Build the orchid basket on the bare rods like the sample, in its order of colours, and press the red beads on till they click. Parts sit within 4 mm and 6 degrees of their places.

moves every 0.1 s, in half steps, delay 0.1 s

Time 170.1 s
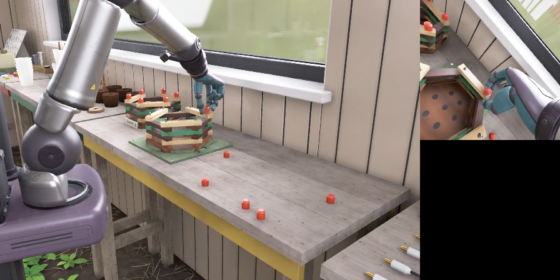C519 R503578551501600503555496584032t515524624i524573626m505571625r490540566l478539560e459491450

R498486498498500500500
R500476498494500502500
R504468504492500503500
R509466513
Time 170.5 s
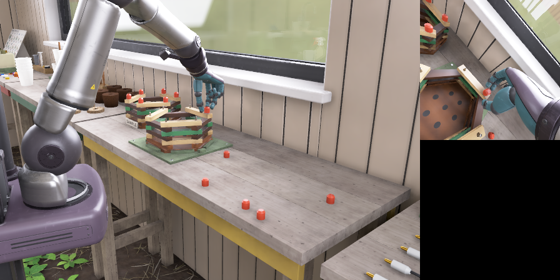C519 R503576552501600502555498584031t515524625i524570625m506570625r490540566l478539560e459491450

R516474523
R518486533
R518502529
R511512517
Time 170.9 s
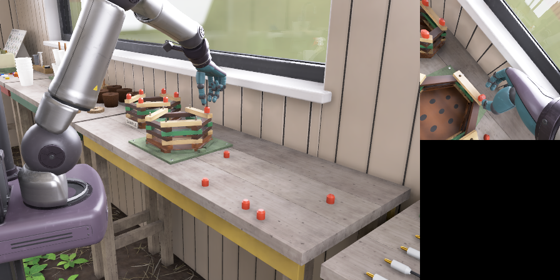C519 R505572555500600500555500584031t515524625i524570625m506570625r490540566l478539560e461493452

R504520504
R500524498
R498526498
R500532498
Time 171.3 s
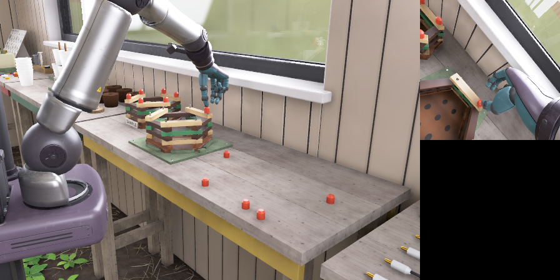C519 R506574558500600500555500584031t515523624i524570625m506570625r490540566l478539560e464494455

R500534496
hold
R502534496
R502534496
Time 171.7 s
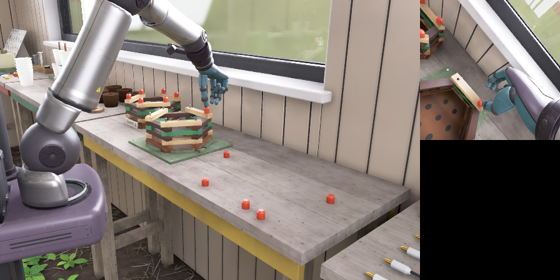C519 R506575558500600500555500584032t514523624i524570625m506570625r490540566l478539560e464494455

hold
Rt502502501
R502522496
R502502496
R503484492
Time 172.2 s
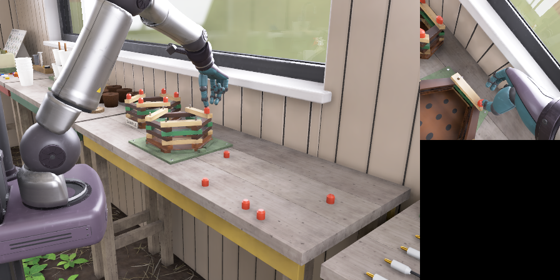C519 R506575558499600498555502584031t515524624i524570625m506570625r490540566l478539560e464495455

R507470485
R518468465
R536486435t499499500e501492450
R552508408
